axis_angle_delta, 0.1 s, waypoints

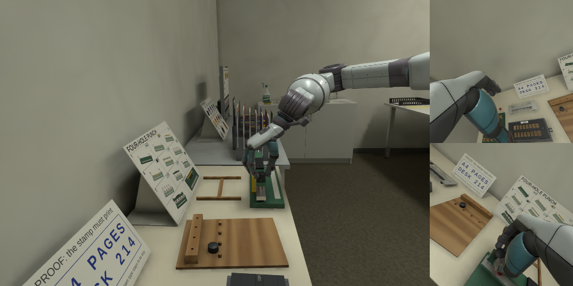R 654 -319 131, 1 0 -100, 100 -2 1, 21, tips 21 35 153, 34 77 155, 9 75 154. L 725 149 589, 0 0 -100, -99 -12 0, 119, tips 22 14 152, 30 -130 154, 6 -130 154. Camera 868 541 479, -7 -96 -26, -100 8 -4

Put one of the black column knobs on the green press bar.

right position: 0.0 0.0 -0.6; rotation: -0.20 0.08 -0.98 0.3; gripper: 0.7; thumb: 0.1 1.0 -0.2; index: -0.1 -0.7 -0.2; middle: 0.0 -0.3 -0.1
left position: 0.0 0.0 0.0
